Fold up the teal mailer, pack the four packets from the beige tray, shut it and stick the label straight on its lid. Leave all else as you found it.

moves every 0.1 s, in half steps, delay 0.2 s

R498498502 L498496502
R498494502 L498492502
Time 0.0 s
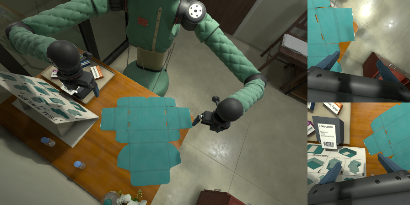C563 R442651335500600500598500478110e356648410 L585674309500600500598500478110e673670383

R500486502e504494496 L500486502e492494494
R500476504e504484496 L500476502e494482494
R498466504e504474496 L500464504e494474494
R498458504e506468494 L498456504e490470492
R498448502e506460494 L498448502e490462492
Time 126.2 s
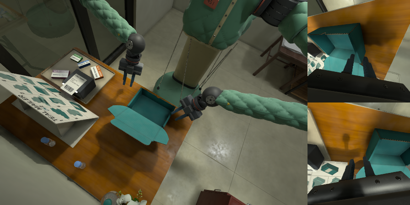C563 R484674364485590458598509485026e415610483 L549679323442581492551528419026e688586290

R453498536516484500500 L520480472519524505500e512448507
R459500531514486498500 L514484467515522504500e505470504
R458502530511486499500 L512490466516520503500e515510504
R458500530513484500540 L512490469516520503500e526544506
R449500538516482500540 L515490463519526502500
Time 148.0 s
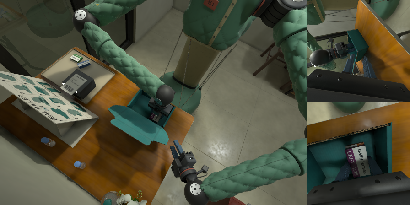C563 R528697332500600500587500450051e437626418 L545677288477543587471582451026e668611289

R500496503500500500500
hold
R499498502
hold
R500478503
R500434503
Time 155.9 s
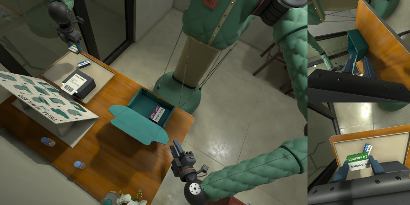C563 R410676416500600500590500456059e425588539 L544677289477543587471582451026e668612289

R591496438e473522422
R590494436500502500500e473520422
R591496438
R590494436
R591496435
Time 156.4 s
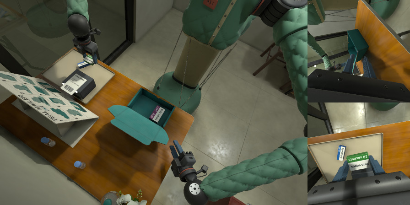C563 R434676399500600500589500454059e419593524 L544677289477543587471582451026e668612289

R590496436498502499500
R593496436e485524398
R589496438
R590494436
R590496439500502500500
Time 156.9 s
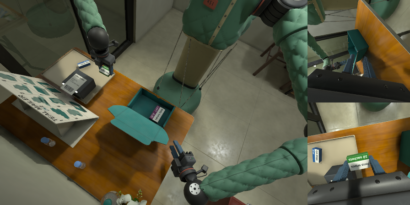C563 R458676382500600500588500453059e415599501 L544677289477543587471582451026e668612289

R593496436
R591494435e507522380
R587494437500502500500
R590494436
R591498438
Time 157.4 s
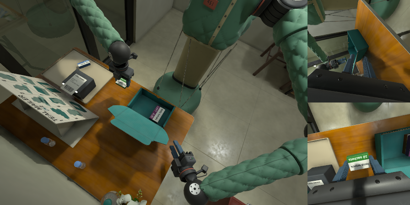C563 R481675364500600500588500452059e415606473 L544677288477543587471582451026e668611289

R590496436498500499500e529522385
R589502438498502499500
R575526448
R557556461
R532584479
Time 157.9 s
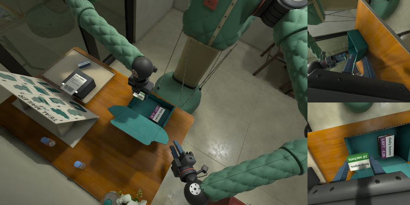C563 R505676347500600500587500451059e421611444 L544677288477543587471582451026e668611289

R511594496e520548485
R500580503e514538496
R497558503e510528498
R500534503
R500518503
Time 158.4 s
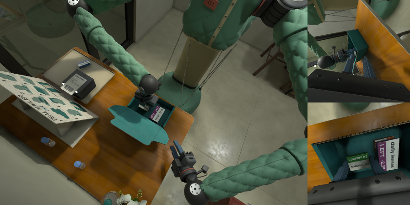C563 R511696343500600500587500451059e427622435 L545677288477543587471582451026e668611289

hold
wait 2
R500498503
hold
R497500503
hold
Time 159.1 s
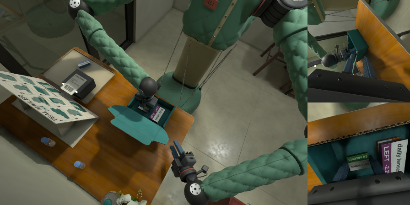C563 R511701343500600500587500451059e427625436 L545677288477543587471582451026e668611289

hold
hold
R500496503500500500514
hold
hold
hold
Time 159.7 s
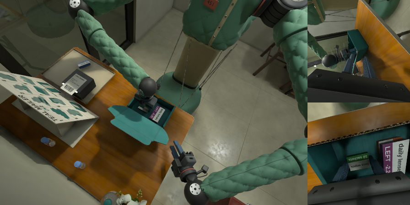C563 R510701344500600500587500451060e427625436 L545677288477543587471582451026e668611289

R500474503
R500430503
R499398502
R496390505e489452494
R478404518500504500500e483452515
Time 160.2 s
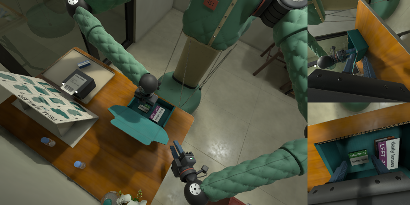C563 R510692344500600500587500451073e426622436 L544677288477543587471582451026e668611289

R449430538500508500500e474462551
R425464555500510500500e470472579
R413486563500512500500
R408496567501514498500
R412500565501512498500
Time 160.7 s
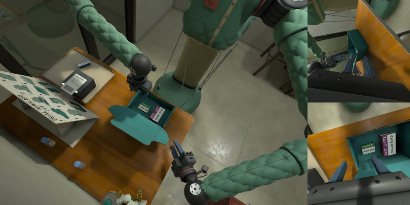C563 R498674352500600499584500446073e420611447 L545677288477543587471582451026e668611289

R412500565502512501476
R414500565502512501500e490480592
R412500565500512500500e493476595
R412500565500514500500e497478593
R412500565502514501500
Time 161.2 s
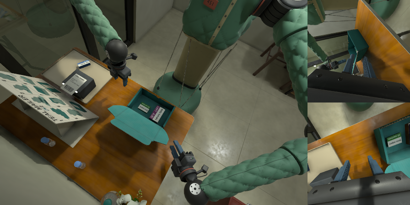C563 R474674369501600500577500437048e414606476 L544677288477543587471582451026e668611289

R413498563502512501500
R414500562500512500500
R414500562499512502500
R412498565499512502500
R416496563500512500500
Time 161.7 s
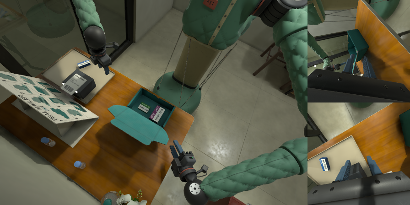C563 R450675386501600500569499428049e415600503 L544677289477543587471582451026e668612289

R414498565502512501500
R413500563502512501500
R413500563500514500500
R413498563500514500500
R433498551500510503500
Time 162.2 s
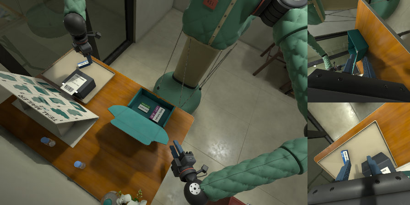C563 R426676403501600500561500420049e420594525 L544677289477543587471582451026e668612289

R470496525
hold
R503496500500500500500
hold
hold
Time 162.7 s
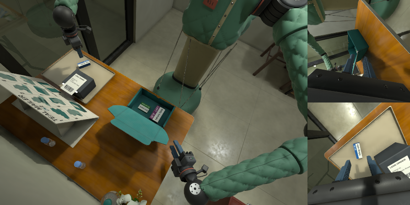C563 R414676411500600500556500417049e423591534 L544677289477543587471582451026e668612289

hold
R503496500
R504494498
hold
hold
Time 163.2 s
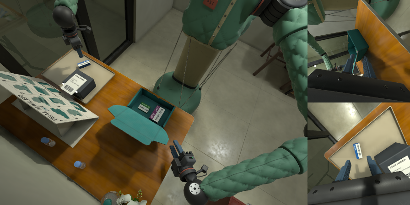C563 R414676411500600500556500417049e423591534 L544677289477543587471582451026e668612289

hold
R503534503500500500503
R502570504e489512473
R502588507500500500494e490520468
R500578503e490522468
R503570505
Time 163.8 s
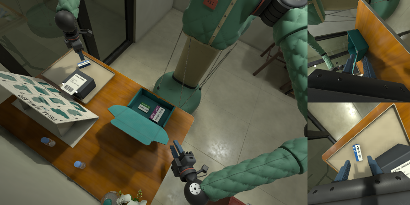C563 R415684411501600500556500417052e422592532 L544677289477543587471582451026e668612289

R503548503
R503528503
R503514500
R502504501
R502500501502498501500
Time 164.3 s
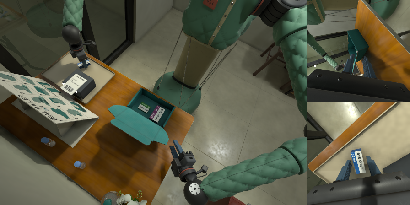C563 R415700412500600500556500417046e421595529 L544677289477543587471582451026e668612289

R502496501502498501477
R503496500500500500500
hold
hold
hold
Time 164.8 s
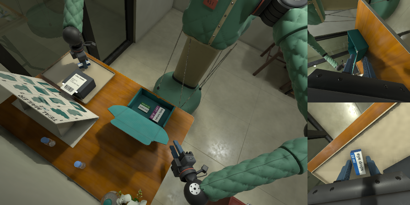C563 R414701412500600500556500417033e421596528 L544677289477543587471582451026e668612289

hold
R502490501
R502464501
R502436501
R503420500
R503418500
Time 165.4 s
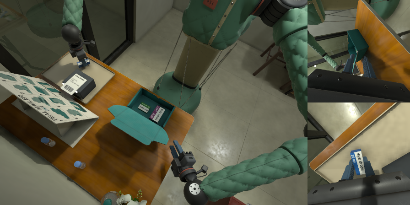C563 R414697412500600500556500417027e421595529 L544677289477543587471582451026e668612289

R503420503
R503426500
R503452500
R502480501
hold
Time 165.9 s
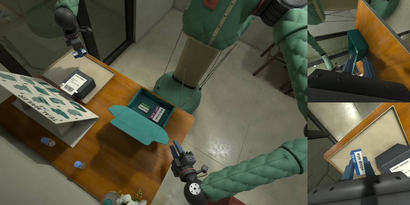C563 R415677412500600500556500417027e423590534 L544677289477543587471582451026e668612289

hold
R540496473500494500500
R577496446500490500500
R592496433502488501500e472522423
R595496433500488500500
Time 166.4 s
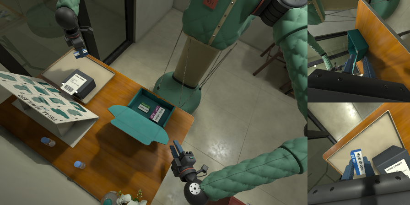C563 R420676408500600500558500419027e422591533 L544677289477543587471582451026e668612289

R594494434500488500500
R594496437498488499500
R590496439498488499500
R591496438500486500500
R594494434500486500500e486526393
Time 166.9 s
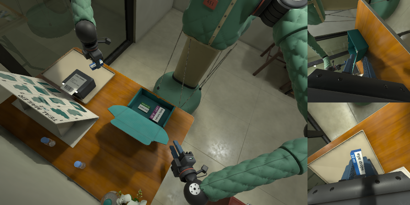C563 R444676391500600500567500426027e417597514 L544677289477543587471582451026e668612289

R592494433500488500500e489524393
R591496435500488500500e494526390
R593498436500488500500e499530386
R591494438497488500500e506524384
R593494436498488499500
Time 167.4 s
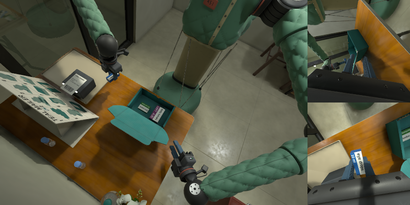C563 R468676373500600501575500434027e414603488 L544677288477543587471582451026e668612289

R594496434500488500500
R593496436500488500500
R591496438498488499500
R593498436498486499500e531520381
R587512439499488502500e536522385
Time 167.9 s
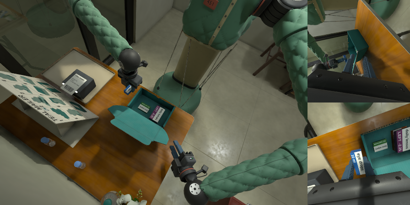C563 R492675356500600501582500443027e417609460 L544677288477543587471582451026e668611289

R575530448499490502500e539532403
R546566468e531542443
R519588489498498499500
R502580501
R496556505
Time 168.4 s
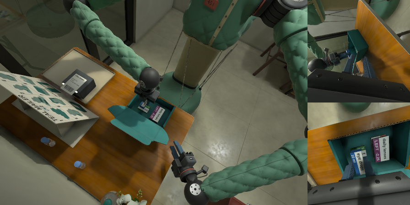C563 R511686343500600501587501450027e425616435 L545677288477543587471582451026e668611289

R499534504
R500518503
hold
R500500500
hold
